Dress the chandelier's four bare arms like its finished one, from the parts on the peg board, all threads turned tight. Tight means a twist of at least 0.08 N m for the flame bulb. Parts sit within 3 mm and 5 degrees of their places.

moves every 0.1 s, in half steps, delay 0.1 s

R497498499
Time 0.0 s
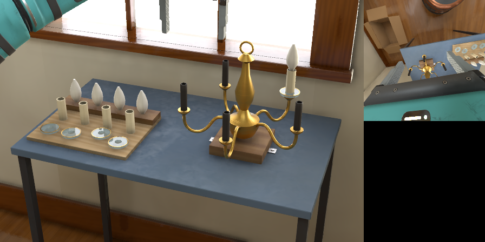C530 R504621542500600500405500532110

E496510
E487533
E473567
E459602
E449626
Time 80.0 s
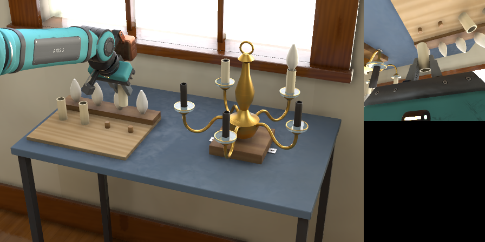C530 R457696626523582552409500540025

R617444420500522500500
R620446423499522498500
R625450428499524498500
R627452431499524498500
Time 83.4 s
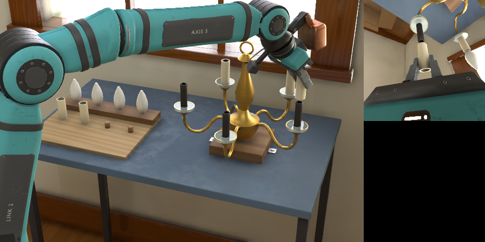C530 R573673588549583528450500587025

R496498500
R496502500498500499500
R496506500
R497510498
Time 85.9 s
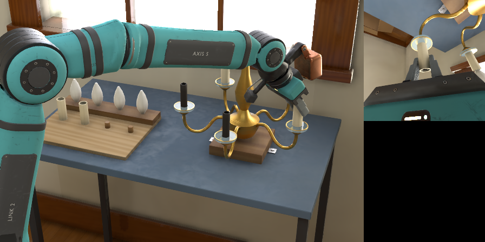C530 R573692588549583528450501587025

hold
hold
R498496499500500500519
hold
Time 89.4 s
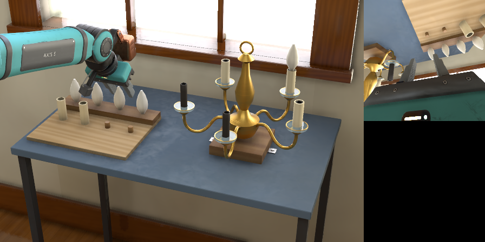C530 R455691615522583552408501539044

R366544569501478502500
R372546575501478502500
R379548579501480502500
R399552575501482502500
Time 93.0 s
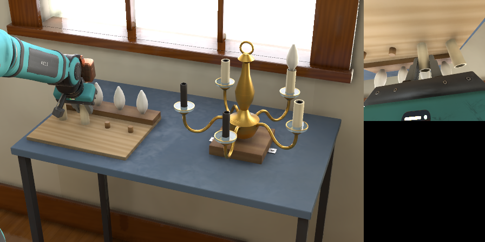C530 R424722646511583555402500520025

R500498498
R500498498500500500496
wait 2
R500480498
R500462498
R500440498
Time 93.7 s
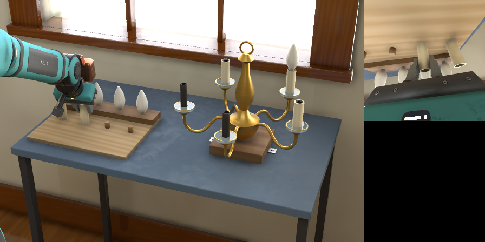C530 R424721646511583555402500520025

R504428497
R519418492500504500500
R538414484500508500500
R564412474500512500500
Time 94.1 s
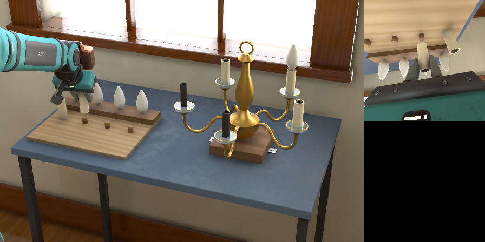C530 R425710646512583555402500521025

R587410466500516498500
R604414461500520498500
R613418456499522498500
R618422453502524499500
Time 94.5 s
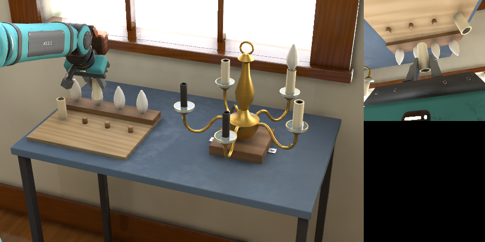C530 R438697641516583554404500529025

R619426451500524500500
R621430453500526500500
R623432452499526498500
R625436451499526498500
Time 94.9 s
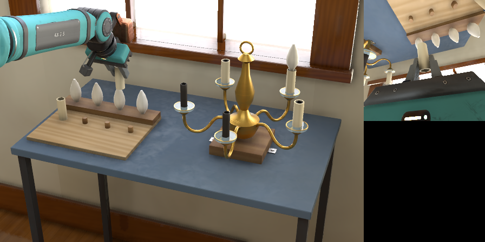C530 R457686634523583551409499541025

R625438450499524498500
R627440450499524498500
R628444450499524498500
R626450450501522497500
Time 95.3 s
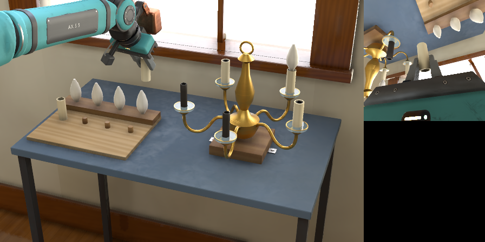C530 R476676627529583548415500552025

R622458450501520497500
R606472457501516497500
R584486466500512500500
R553506477500508500500
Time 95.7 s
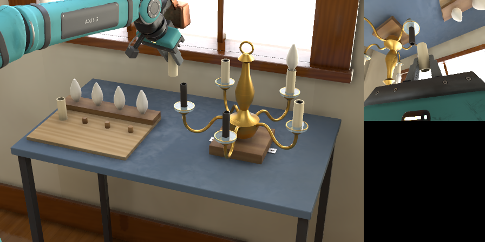C530 R494670619534582545421500561025

R529516488
R511516494
hold
R499502498
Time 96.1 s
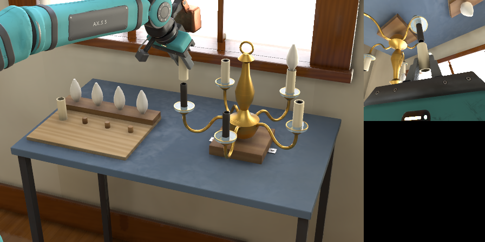C530 R500672618535583544422500563025

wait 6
R497498500
hold
hold
R497500500
R497502500
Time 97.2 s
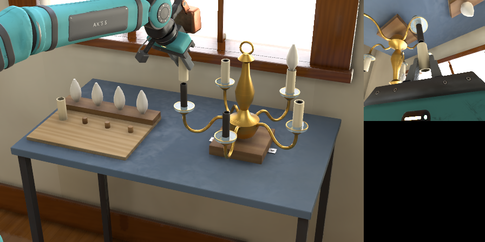C530 R500673618535583544422500563025

R497508500
R499510498
R497512497
R497512497
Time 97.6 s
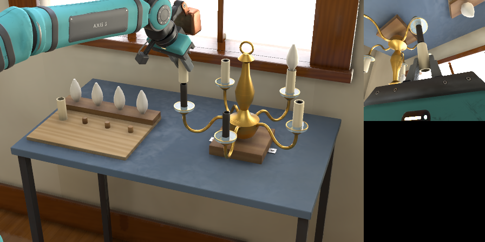C530 R500674618535583544422500563025

R497514497
R499514498
R499510498
R499506498
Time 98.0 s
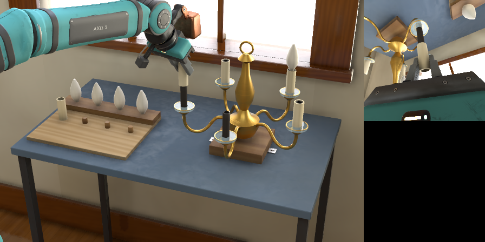C530 R499677618535583544422500563025

hold
hold
hold
R499510498
R499526498
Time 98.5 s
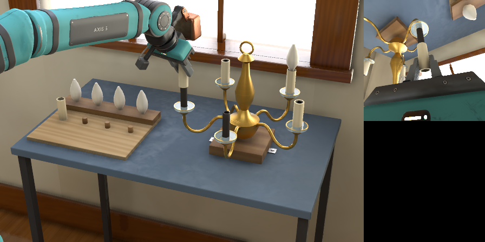C530 R500678618535583544422500563025

R499548498
R497562500
R497562500
R497556500
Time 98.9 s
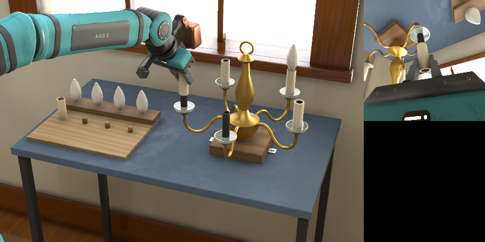C530 R500684618535583544422500563025

R499542498
R499530498
R499518498
hold
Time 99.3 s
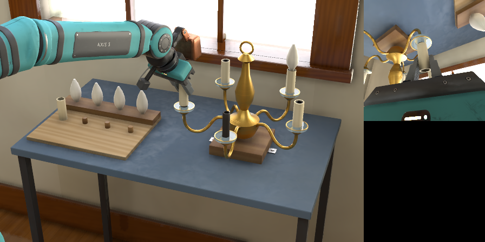C530 R500692618535583544422500563025

hold
hold
R499498498500500500519
hold
hold
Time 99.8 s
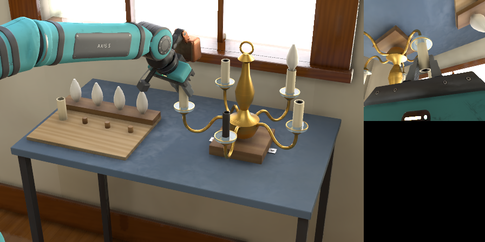C530 R500693618536582544422500563033

hold
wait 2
R495480494
R490462490
R481444487
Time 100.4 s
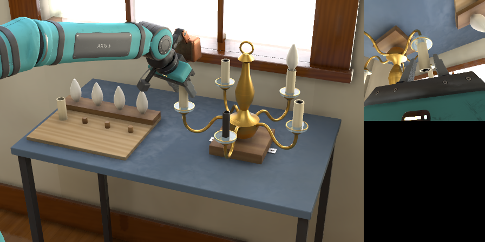C530 R499692618535583544422500563044

R470438486500498500500
R445442493500492500500
R416456501500488500500
R385472512500484500500
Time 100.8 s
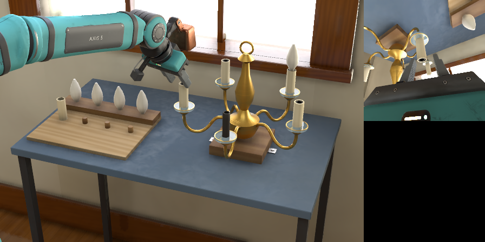C530 R494684616535583545421500562044

R365488518500480500500
R356500524500476500500
R353508527500474500500
R353516531500474500500
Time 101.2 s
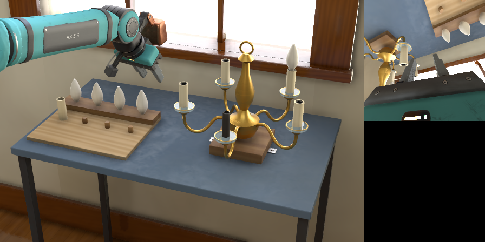C530 R475682619530583548415500553044

R352520533500474500500
R354526533500472500500
R354530535501472502500
R356534537501472502500
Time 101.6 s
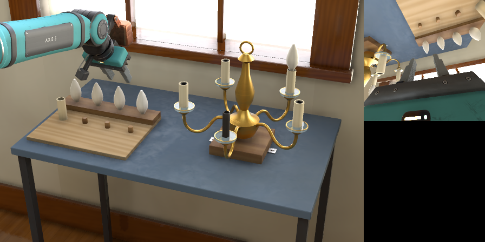C530 R452685624524583551409501541044

R358536539503472501500
R359542541501472502500
R362546543501472502500
R366552547501474502500
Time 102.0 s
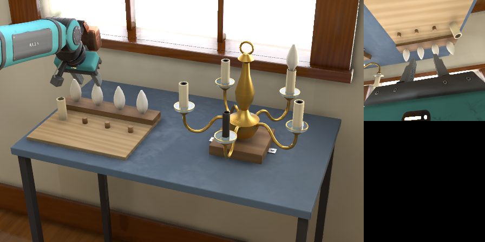C530 R430691630516582554404501527044

R373560550501474502500
R387568554500478502500
R407572557500480502500
R437568551500486500500
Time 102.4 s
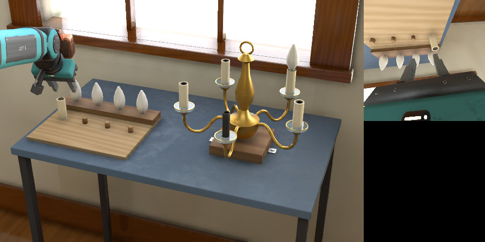C530 R411700638509582556401501515044

R465556541502490500500
R487536524
hold
hold
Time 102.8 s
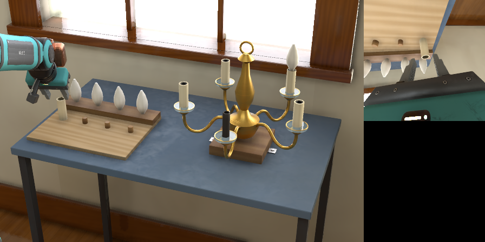C530 R405709644506582556400501509044

R500498500
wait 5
R502498498
hold
hold
hold
R502506504
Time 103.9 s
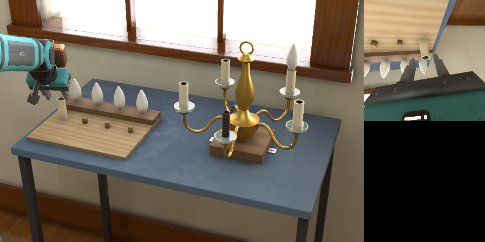C530 R406710645506582557400501509044

R501518512
R502534524
R503546532
R503548534
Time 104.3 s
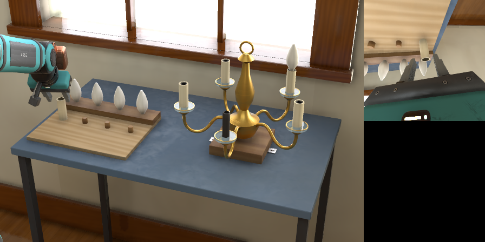C530 R406713647506582557400501509044

R503544530500500502500
R502536524
R502526518
R501516512500500500500
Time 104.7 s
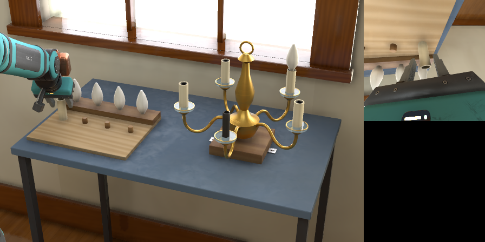C530 R406720652505582557400500509044

hold
hold
R500498498500500500477
hold
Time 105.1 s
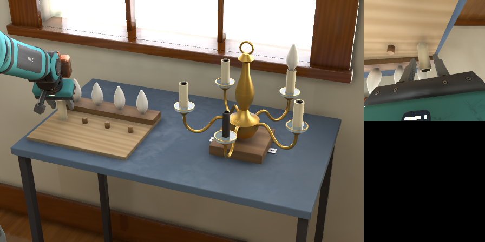C530 R406722653505582557400500509044

hold
hold
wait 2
R502478498
R502458498
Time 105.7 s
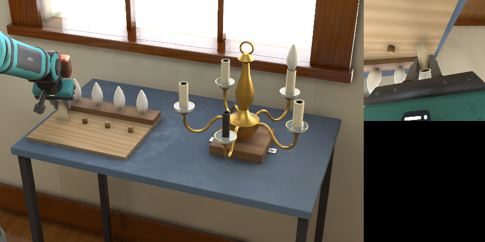C530 R406722653505582556400500509025

R502434498
R506420495500502500500
R523412484500506500500
R547406470500512500500
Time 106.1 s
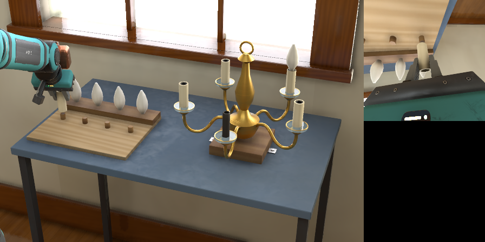C530 R407713653505582556400500509025

R575406450500516500500
R595412437500520500500
R609420429500524500500
R617428424500526498500
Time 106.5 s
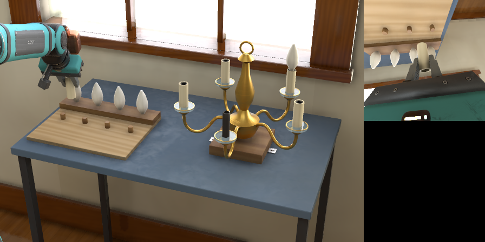C530 R418699646510582556402500517025

R621434421500526498500
R623440420500526498500
R625444419499528498500
R626446418499530498500
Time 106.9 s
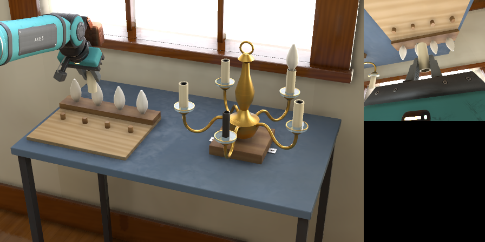C530 R434690636516582554404500529025

R628450418499530498500
R629452418499530498500
R629454416499530498500
R630456415499530498500
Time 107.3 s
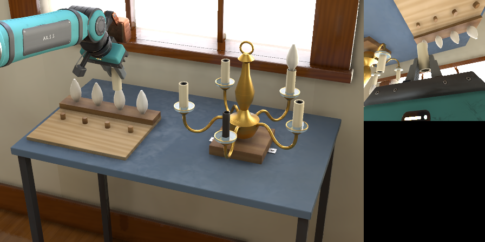C530 R456681622525582551411500545025

R629458414499530498500
R629462416500530500500
R629464416500530500500
R631466415499530498500
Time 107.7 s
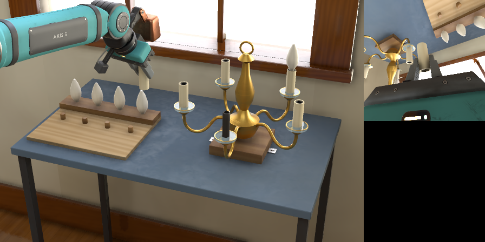C530 R476675609533582546419499558025

R632468413499530498500
R631470411499530498500
R630472412499528498500
R631476411499526499500
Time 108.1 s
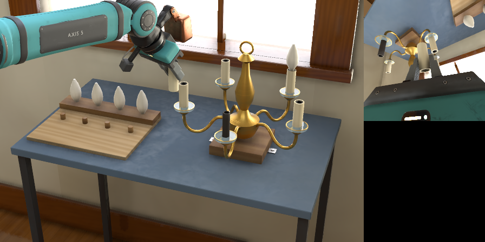C530 R496670596539582541429499570025

R632484414500524497500
R629490415500524497500
R615504425500520497500
R594516437498518499500
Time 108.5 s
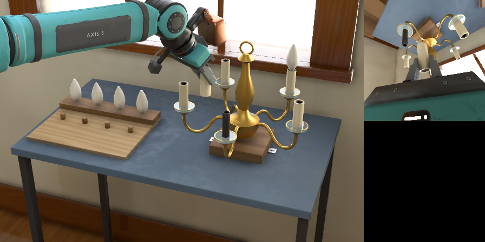C530 R516668583544582535438499579025

R563526457
R535532476
R512524489
hold
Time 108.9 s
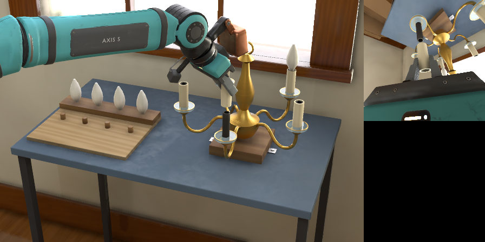C530 R526671577546583532443500582025

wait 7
R496498499
hold
hold
R496498499
